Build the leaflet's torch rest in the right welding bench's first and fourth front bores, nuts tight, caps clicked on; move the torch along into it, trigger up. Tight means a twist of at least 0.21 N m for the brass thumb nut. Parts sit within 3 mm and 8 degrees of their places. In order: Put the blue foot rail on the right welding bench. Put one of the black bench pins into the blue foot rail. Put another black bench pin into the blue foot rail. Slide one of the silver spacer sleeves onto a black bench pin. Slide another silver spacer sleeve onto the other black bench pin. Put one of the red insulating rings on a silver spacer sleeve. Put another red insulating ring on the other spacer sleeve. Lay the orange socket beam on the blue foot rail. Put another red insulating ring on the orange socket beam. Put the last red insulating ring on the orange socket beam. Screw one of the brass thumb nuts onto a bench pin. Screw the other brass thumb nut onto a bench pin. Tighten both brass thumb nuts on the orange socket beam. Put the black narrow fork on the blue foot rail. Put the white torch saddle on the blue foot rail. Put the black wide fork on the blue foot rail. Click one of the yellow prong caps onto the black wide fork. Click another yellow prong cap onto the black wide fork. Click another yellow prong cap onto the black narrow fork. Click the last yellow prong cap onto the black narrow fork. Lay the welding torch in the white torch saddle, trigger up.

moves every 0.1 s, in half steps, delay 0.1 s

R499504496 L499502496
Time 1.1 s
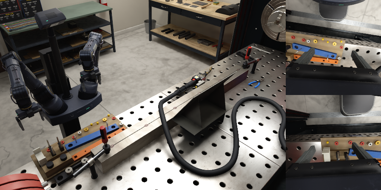C536 R327733503500600500574500568110e290661566 L408712567500600500574500568110e408660640

B503503502
B506512501
B509523499
B512535497
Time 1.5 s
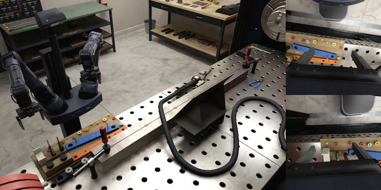C536 R328733505500600500574500567110e291661568 L409712569500600500574500567110e409660642

B514544495
B515552493
B516557490
B516560488
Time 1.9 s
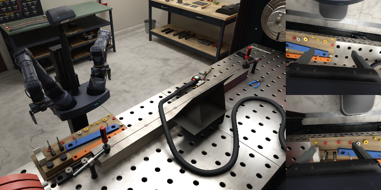C536 R344733516501600499575500566110e308661576 L426711579501600499575500567110e427660649

B516563488
B514562491
B512561492
B510555493
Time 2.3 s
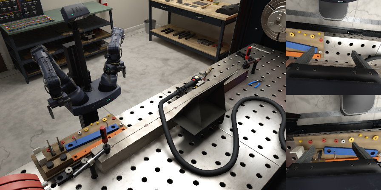C536 R367734528500600500577500564110e334662585 L451712588500600500577500564110e454661657

B508547494
B506537495
B504526496
B502515498
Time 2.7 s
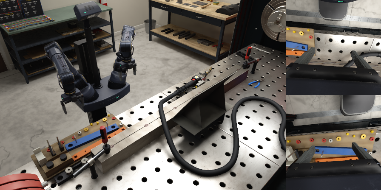C536 R382733537500600500578500563110e351662596 L467712596500600500578500563110e472661665

hold
hold
hold
R504502499 L506500497
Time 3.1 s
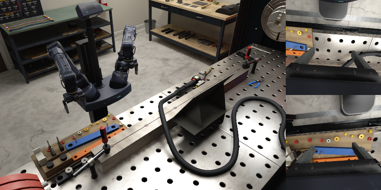C536 R384734538500600500578500563110e354662598 L469712597500600500578500563110e476661667

R506490497e466480567 L506490497e491474558
R502472496e466462567 L502472496e489456556
R500456494e466452567 L499456496e491446555
R502448496e465452568 L500448494e491446555
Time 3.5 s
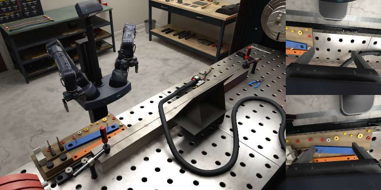C536 R384730538500600500578500563110e354659598 L469708597500600500578500563110e476658667

R502448496e465452568 L500450494e491446555
R502454496e465452568 L500454494e491446555
R502462496e465454568 L502460496e491448558
R502462496e465454568 L502462496e491448558
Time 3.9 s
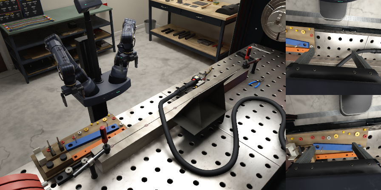C536 R384719538500600500578500563110e354649598 L469698597500600500578500563110e476649667

R502460496e466452569 L500462494e491446558
R502470496e465452568 L500470494e491446558
R500484494e466464569 L500484494e489458559
R502496496
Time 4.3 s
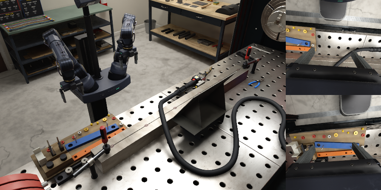C536 R384712538500600500578500563110e354641598 L469691597500600500578500563110e476640666

hold
hold
hold
E499500
E486502
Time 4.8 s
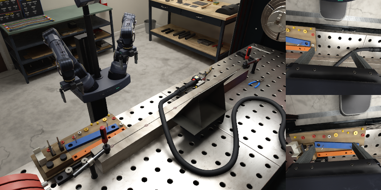C536 R384712538500600500578500563110e354639597 L469691597500600500578500563110e476639667

E461504
E437507
E429508
E445506
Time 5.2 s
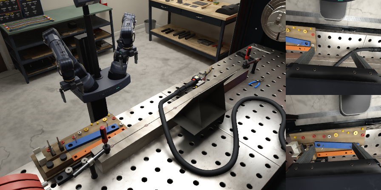C536 R384712538500600500578500563110e354639597 L469691597500600500578500563110e476639667

hold
hold
hold
hold
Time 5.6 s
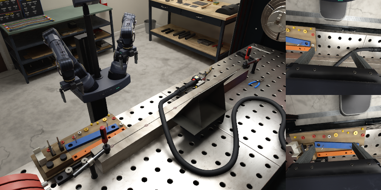C536 R384712538500600500578500563110e354639597 L469691597500600500578500563110e476639667

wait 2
R503506490500492500500 L512504507
R503516481500484500492 L526508523
R506532469500470500500 L540514540
R509548459500456500485 L549518552
